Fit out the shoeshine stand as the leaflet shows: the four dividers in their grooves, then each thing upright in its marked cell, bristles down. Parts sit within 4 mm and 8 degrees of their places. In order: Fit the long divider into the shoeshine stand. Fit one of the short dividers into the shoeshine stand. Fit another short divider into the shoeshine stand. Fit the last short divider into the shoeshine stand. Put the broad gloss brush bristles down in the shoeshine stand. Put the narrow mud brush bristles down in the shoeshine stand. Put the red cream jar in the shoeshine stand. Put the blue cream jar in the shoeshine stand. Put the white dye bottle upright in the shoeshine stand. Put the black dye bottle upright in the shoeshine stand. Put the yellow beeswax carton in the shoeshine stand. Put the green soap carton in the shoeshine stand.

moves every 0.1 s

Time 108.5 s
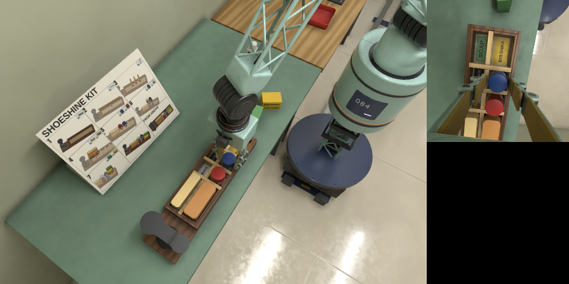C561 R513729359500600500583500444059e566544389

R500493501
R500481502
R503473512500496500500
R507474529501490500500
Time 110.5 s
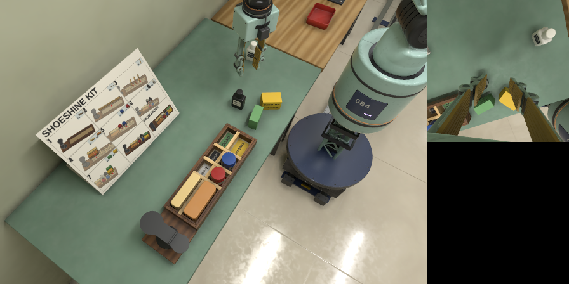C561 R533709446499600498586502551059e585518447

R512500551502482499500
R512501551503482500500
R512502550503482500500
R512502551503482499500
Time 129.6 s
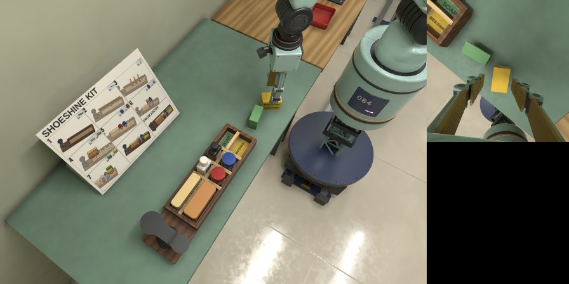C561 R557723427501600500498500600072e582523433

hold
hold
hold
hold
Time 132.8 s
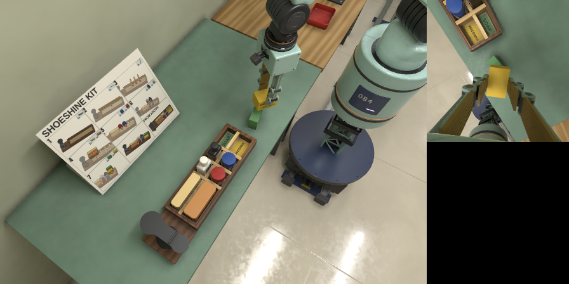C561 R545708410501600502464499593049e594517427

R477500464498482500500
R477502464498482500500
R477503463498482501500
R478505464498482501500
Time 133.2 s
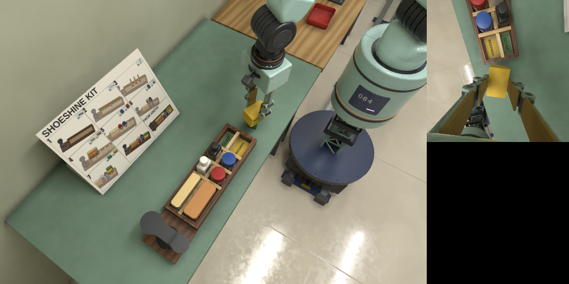C561 R535709394501600502440499580049e590522418

R478508465498482501500
R478512466498482501500
R479516468498483501500
R482519472498484501500
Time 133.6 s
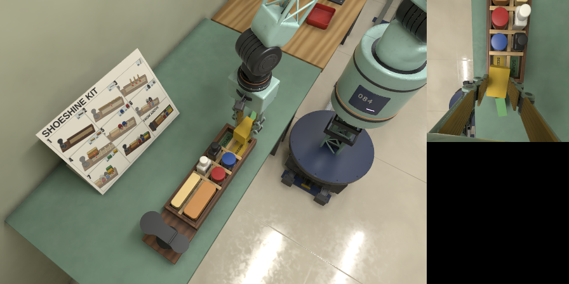C561 R528713381502600502423500564049e582529408

R488521481498489501500
R494518490498495502500
R498511496
hold
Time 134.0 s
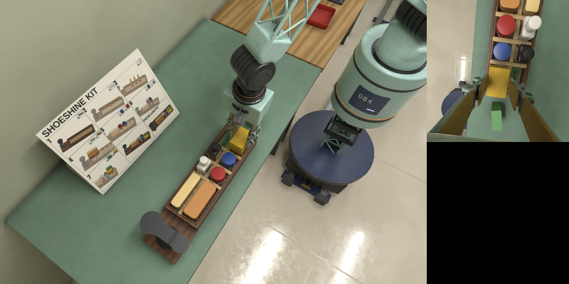C561 R524721375500600500417500555049e577535403

hold
hold
R500505500
R500510500
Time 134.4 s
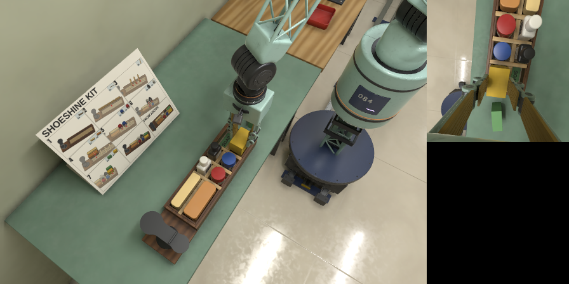C561 R524721376500600500417500555049e577535403

R500515500
R500516500
R500515500500500500500
R501512500
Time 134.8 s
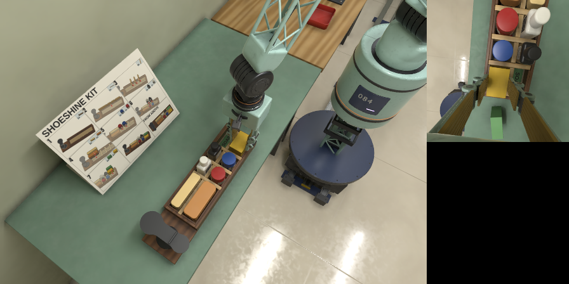C561 R524728376501600500417500555049e572540401

R500507500
hold
hold
R500501500500500500515
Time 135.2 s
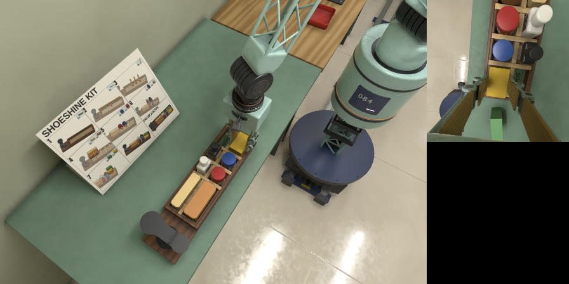C561 R524730376501600500417500555049e572541401

R500501500500500500511
hold
hold
R500498500
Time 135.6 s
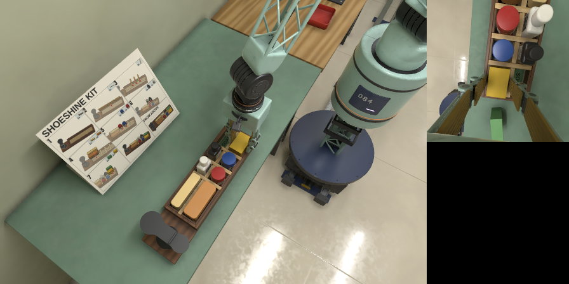C561 R524730376501600500417500555060e571541400

R500489500
R501480503
R507474513500498500500
R513475525500495500500
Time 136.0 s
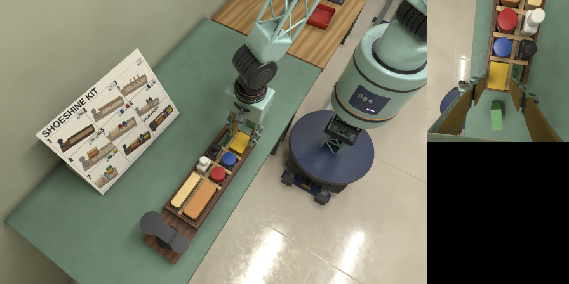C561 R526721379500600500415500553060e576535404

R518481534500494500500
R520488539500493499500
R520495541500492499500
R520499541501492499500
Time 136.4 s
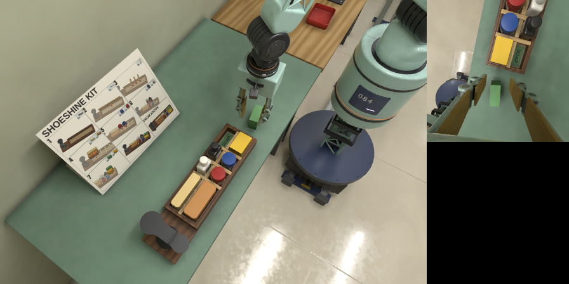C561 R534717396500600499410500543060e583527416

R519504536501494499500
R516507530501495499500
R511510522
R507511513502499499500
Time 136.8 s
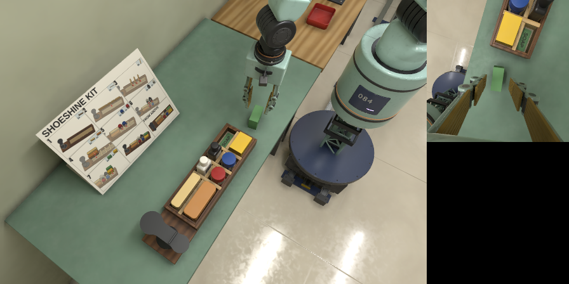C561 R540719407499600498407500538060e582525423

R503508505
R501503501
hold
hold
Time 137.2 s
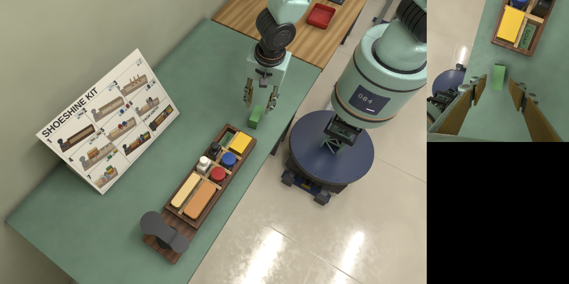C561 R541721409500600500407500538060e580527423

R499506500501499500496
R499512500
R499519499
R501521500
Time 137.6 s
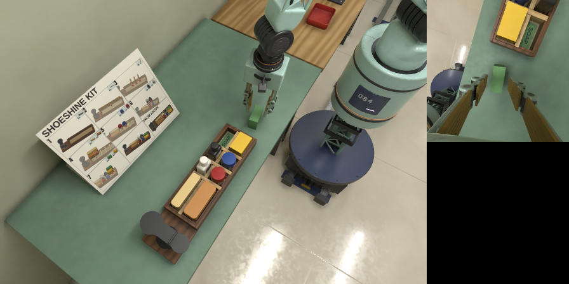C561 R541727409501600500407500537056e576530421

R501518500
R500511500
R500505500
hold
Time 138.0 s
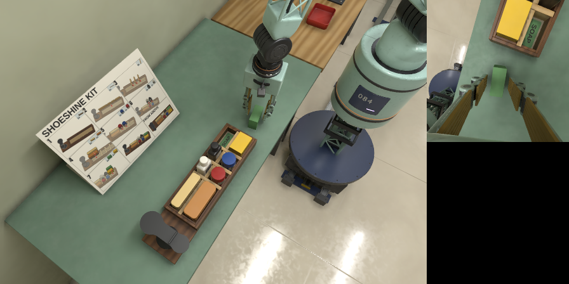C561 R541732409500600500407500537056e572534419

hold
hold
R500500500500500500466
hold
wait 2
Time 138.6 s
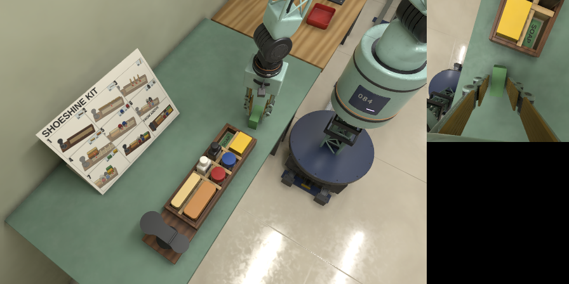C561 R541732409500600500407500537040e572534419

hold
hold
R500498500
R499487500
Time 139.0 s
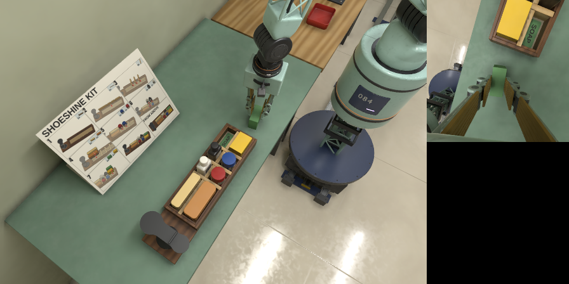C561 R541732409500600500407500537033e572534419

R497474498500501500500
R491463492500503500500
R482460484500505500500
R473465477500506499500
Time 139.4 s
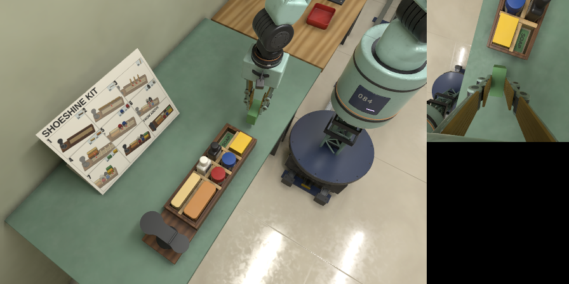C561 R538720406500600500408500540033e583525421

R465474471500507499500
R460487467500507500500
R460497466499507501500
R463509469499506501500
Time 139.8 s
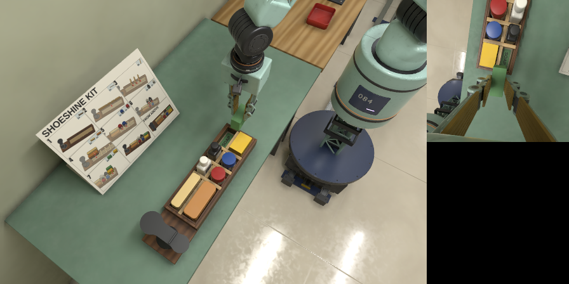C561 R521710392502600501414501550033e581528416

R470517474499505501500
R481521484498504502500
R491520493
R497512498
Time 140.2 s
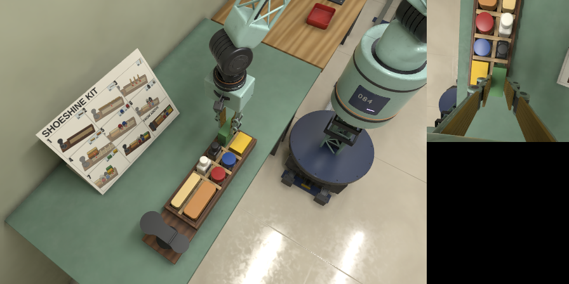C561 R512718384502600501416501555033e572536410

hold
hold
hold
R500505500
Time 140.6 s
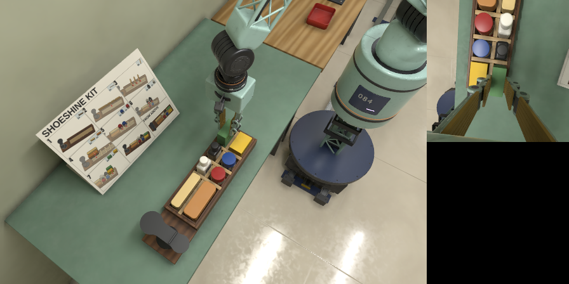C561 R512719384501600500417501555033e572536410

R500510500
R500515499
R501516500
R500515500
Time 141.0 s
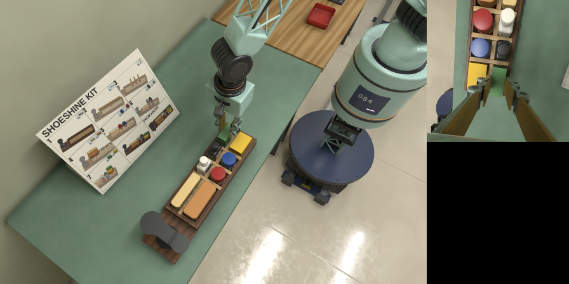C561 R512725384501600500416501555033e568540409

R500512500
R500506500
R500502500
hold
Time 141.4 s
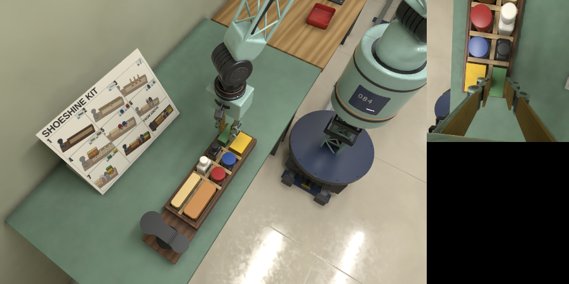C561 R512728384501600500417501555033e567542408

hold
R500501500500500500514
R500501500500500500504
hold
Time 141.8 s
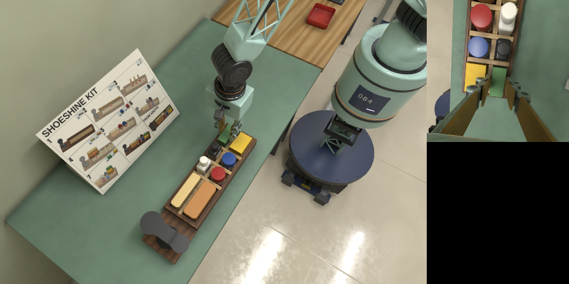C561 R512728384501600500416501555043e566542408

hold
hold
hold
R500498500
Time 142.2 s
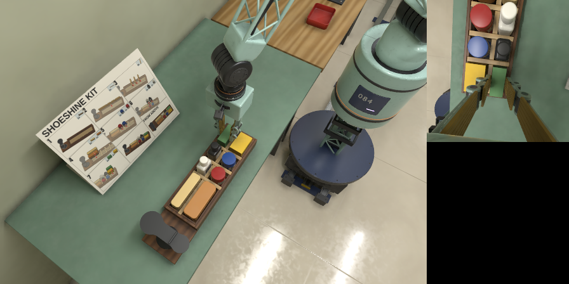C561 R512728384501600500416501555037e566542408

R500491500
R500485500
R500488500
hold
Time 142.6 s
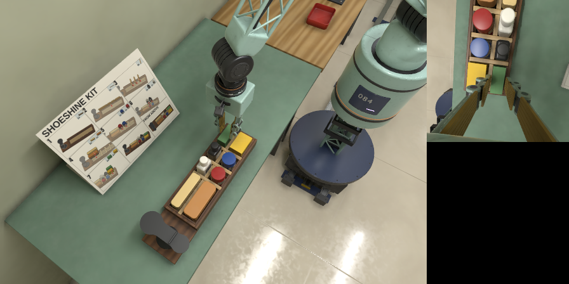C561 R512724384500600500416500555037e569539409

hold
R500500500
hold
R500490500500500500537
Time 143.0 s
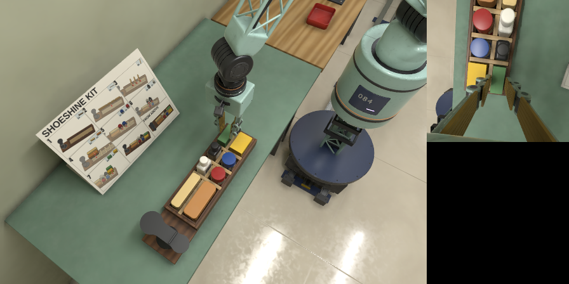C561 R512723384501600500416501555037e569539409

R500474500
R500458500
R500451500
R500453500
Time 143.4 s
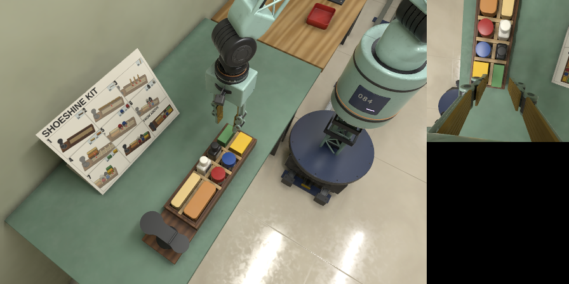C561 R512708384500600500416500555063e579530413

R500460500
R500471500
R500481500
R500491500
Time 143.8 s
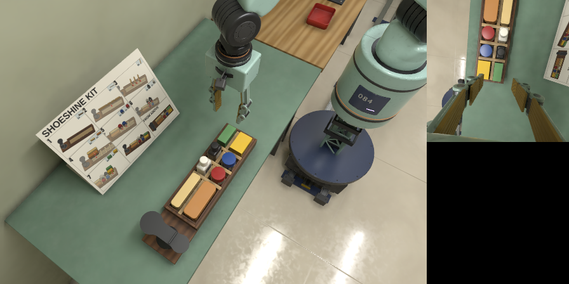C561 R512694384500600500416500555074e587524416

R500497500
hold
hold
hold
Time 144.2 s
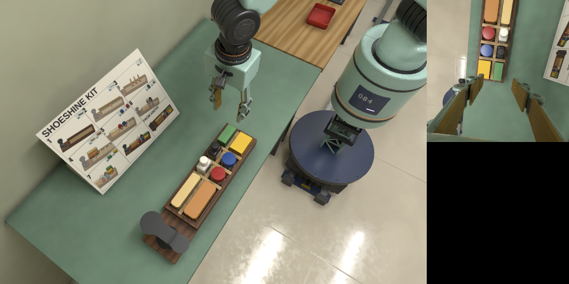C561 R512693384501600500416501555074e587524416

hold
hold
hold
hold
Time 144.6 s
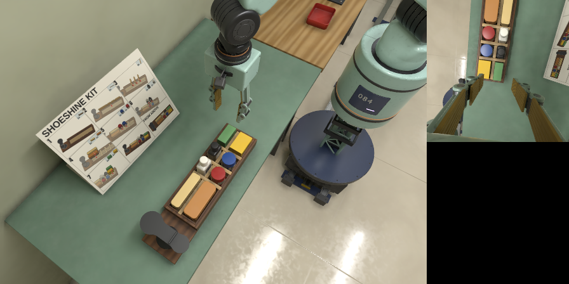C561 R512693384501600500416501555074e587524416

done
